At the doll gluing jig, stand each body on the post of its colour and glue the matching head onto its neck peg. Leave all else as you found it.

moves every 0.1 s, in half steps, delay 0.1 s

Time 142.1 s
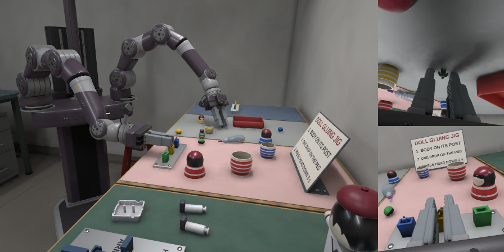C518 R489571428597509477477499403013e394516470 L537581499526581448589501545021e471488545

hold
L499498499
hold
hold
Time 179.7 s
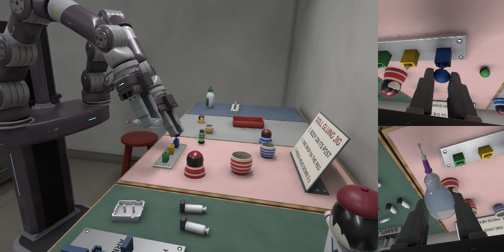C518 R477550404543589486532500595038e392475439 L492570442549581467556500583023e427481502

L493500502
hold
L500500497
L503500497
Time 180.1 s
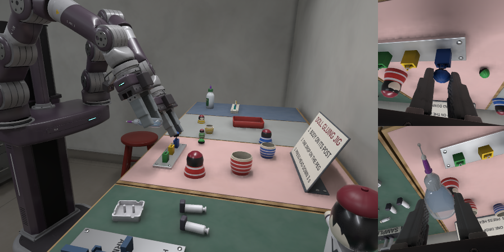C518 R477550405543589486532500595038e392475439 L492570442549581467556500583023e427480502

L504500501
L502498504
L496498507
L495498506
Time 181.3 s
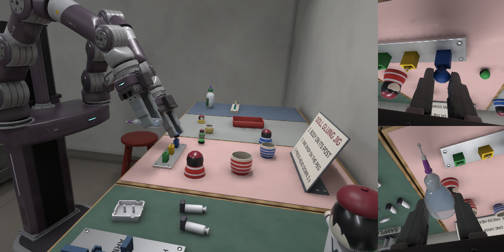C518 R477550404543589486532500595038e392475439 L492571442548581467556500583023e427481502

hold
L499500501
L499502501
L499502501
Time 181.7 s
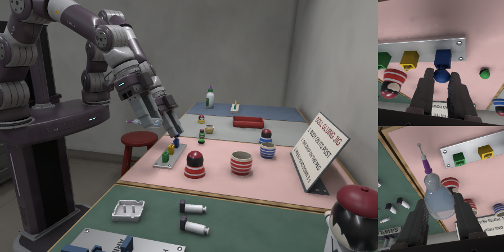C518 R477550404543589486532500595038e392475439 L492571442549581467556500583023e427481502

hold
L499502501
hold
hold
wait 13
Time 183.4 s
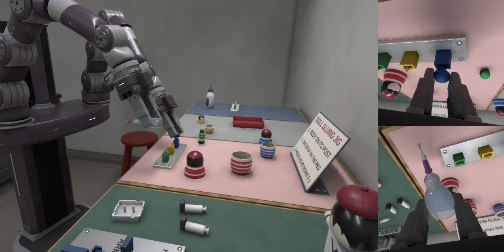C518 R477550404543589486532500595038e392475439 L492571442549581467556500583023e427481502

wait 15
L499496501
L499492501
L499490501
hold
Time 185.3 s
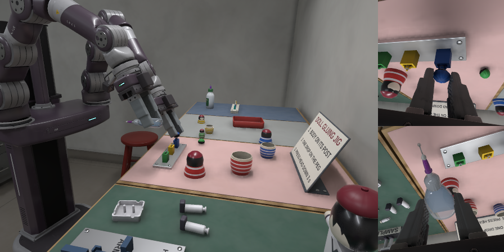C518 R477550404543589486532500595038e392475439 L492571442549581467556500583023e427481502

hold
hold
L499504501
L499506501500500500522
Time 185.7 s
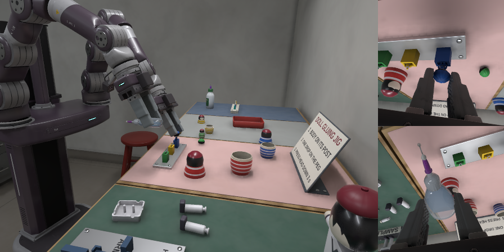C518 R477550404543589486532500595038e392475439 L492570442549581467556500583023e427480502

L499504501
hold
hold
L499496501
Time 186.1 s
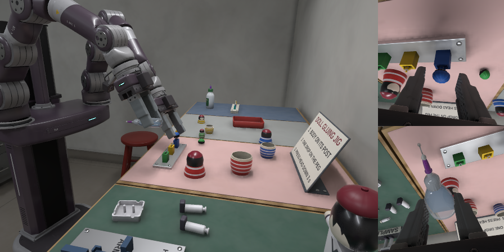C518 R477550404543589486532500595038e392475439 L492571442548581467556500583045e427481502

L496488502
L496478504500498500500
L498464509500494500500
L504454514500492500500
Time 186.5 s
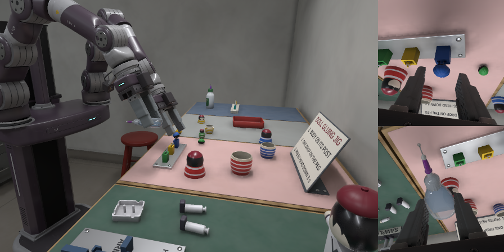C518 R477550404543589486532500595038e392475439 L492568443549581468555500584045e427480502

L518460522500484500500
L533470527500474503496
L540482528500470503500
L541494529500470500496
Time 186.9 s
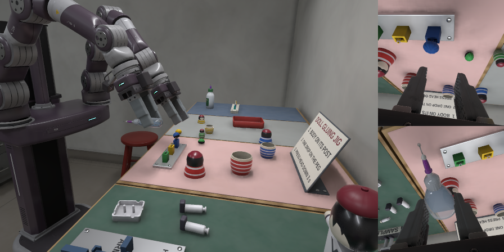C518 R477550405543589486532500595038e392475439 L497560447552582475542501591041e426477505

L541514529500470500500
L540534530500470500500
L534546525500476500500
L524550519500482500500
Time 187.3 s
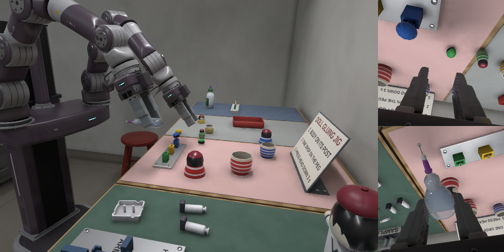C518 R477550404543589486532500595038e392475439 L506565453556582488521500598037e430481503

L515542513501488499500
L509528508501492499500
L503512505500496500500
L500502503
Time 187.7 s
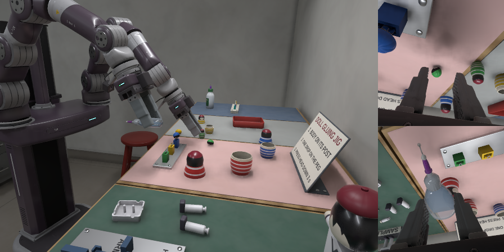C518 R477550404543589486532500595038e392475439 L510574456557582493512500599037e435487500

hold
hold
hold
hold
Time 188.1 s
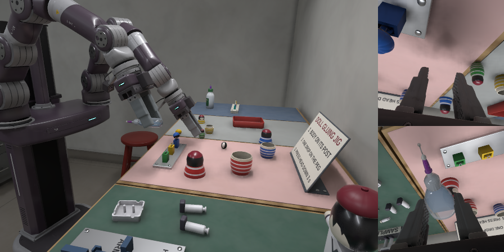C518 R477550404543589486532500595038e392475439 L510574456556582493512500599037e435487500

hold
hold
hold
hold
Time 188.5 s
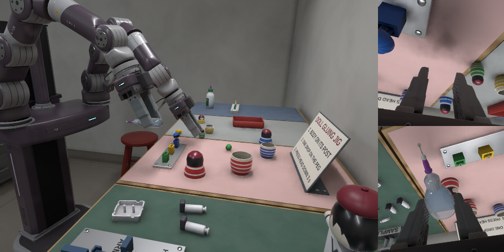C518 R477550404543589486532500595038e392475439 L510574456556582493512500599037e435487500

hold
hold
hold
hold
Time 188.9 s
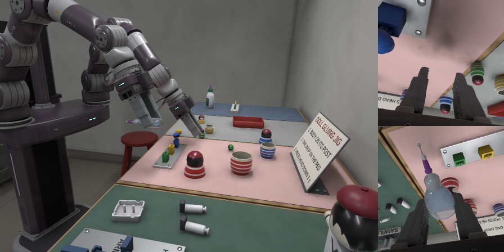C518 R477550404543589486532500595038e392475439 L510574456556582493512500599037e435487500

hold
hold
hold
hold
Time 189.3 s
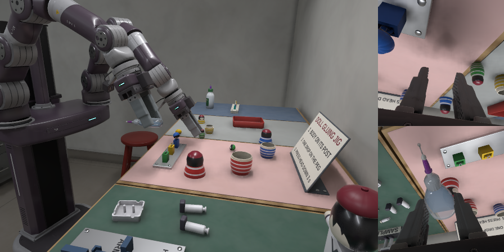C518 R477550404543589486532500595038e392475439 L510574456556582493512500599037e435487500

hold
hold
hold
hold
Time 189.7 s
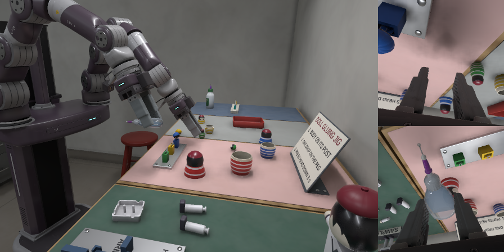C518 R477550404543589486532500595038e392475439 L510574456556582493512500599037e435487500

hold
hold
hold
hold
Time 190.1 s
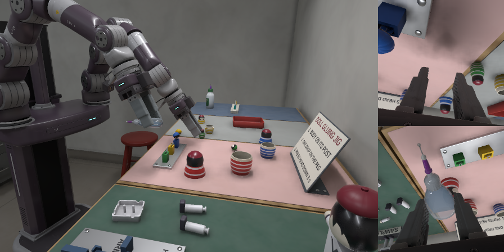C518 R477550404543589486532500595038e392475439 L510574456556582493512500599037e435487500

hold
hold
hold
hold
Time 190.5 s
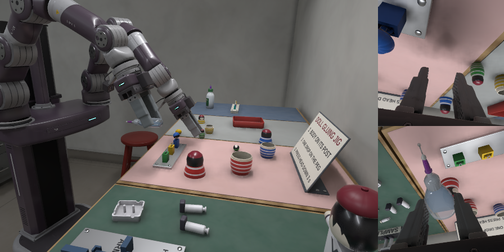C518 R477550404543589486532500595038e392475439 L510574456556582493512500599037e435487500

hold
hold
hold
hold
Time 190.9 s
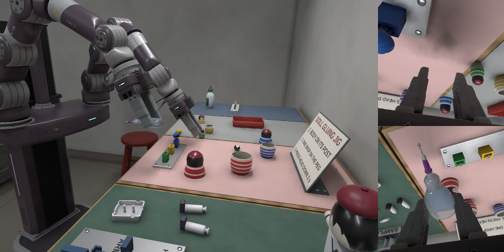C518 R477550404543589486532500595038e392475439 L510574456556582493512500599037e435487500

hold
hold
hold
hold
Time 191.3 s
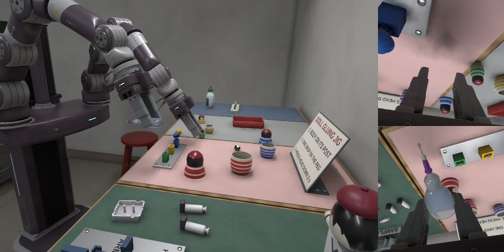C518 R477550404543589486532500595038e392475439 L510574456556582493512500599037e435487500

L498486509500502500500
L498472520500504500500
L496466534500506500500
L494466548501510501500
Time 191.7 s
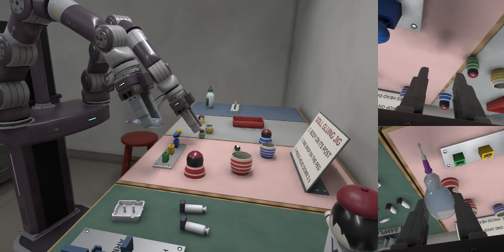C518 R477550404543589486532500595038e392475439 L510570459556582492514500599037e434485502

L492472566501512501500
L487478577501516501500
L483482582500518503500
L482486580500516503500
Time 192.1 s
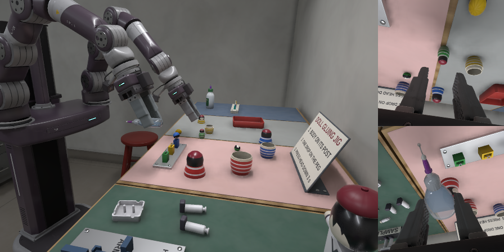C518 R477550405543589486532500595038e392475439 L508565473554583486525500597037e431477512

L481488572501514501500
L482490559501512501500
L487492545501510501500
L489494530501506501500
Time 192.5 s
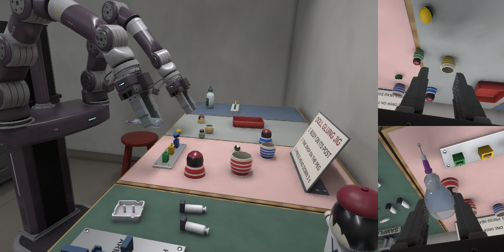C518 R477550405543589486532500595038e392475439 L504562488551583480535500594037e426470523

L494496516
hold
hold
hold
hold
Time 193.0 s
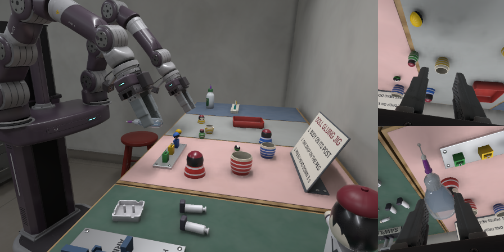C518 R477550405543589486532500595038e392475439 L503562490551584480537500593037e425469525

B506496500
B517490500
B529483499
B539477499
